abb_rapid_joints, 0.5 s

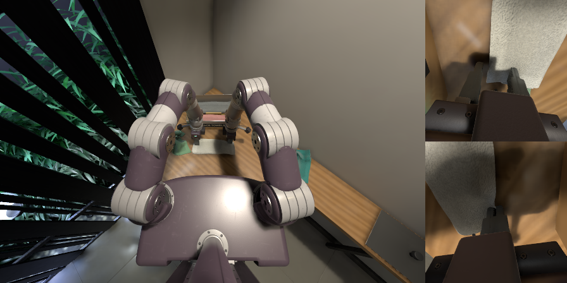R joints -13 62 18 83 -1 23 -72, 436 -103 819, -12 -3 -99, 99 -7 -12, 2. L joints -14 62 21 79 0 25 -80, 443 91 818, -12 3 -99, -99 7 12, 43. Torso joints 802. Base. Head 0 63. Camera 6 0 1658, 45 0 -89, 0 -100 0
T_ROB_R: MoveAbsJ [-13.0,62.3,18.2,83.2,-0.7,23.5,-72.4], vmax, fine, tool0;
T_ROB_R: g_MoveTo 2.4;
T_ROB_L: MoveAbsJ [-14.3,61.7,20.8,79.0,-0.1,25.3,-79.8], vmax, fine, tool0;
T_ROB_L: g_MoveTo 42.6;
Set_torso [801.8];
Set_base [0.0,0.0,0.0];
Set_head [0.1,62.9];

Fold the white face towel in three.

T_ROB_R: MoveAbsJ [-13.1,62.5,18.2,83.1,-0.7,23.5,-72.3], vmax, fine, tool0;
T_ROB_R: g_MoveTo 0.0;
T_ROB_L: MoveAbsJ [-14.6,60.2,22.1,81.2,-0.2,23.2,-79.5], vmax, fine, tool0;
T_ROB_L: g_MoveTo 8.7;
Set_base [-0.1,0.0,0.0];
